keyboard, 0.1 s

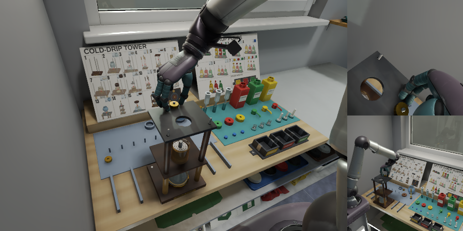R 17 297 423, 0 100 0, -84 0 -54, 34, tips 15 22 124, 24 71 125, 6 71 125, -10 40 66, -22 39 59. Base. Camera 1383, 4 63 78, 100 -6 0

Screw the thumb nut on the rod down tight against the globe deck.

> x17 middle 0 1 0
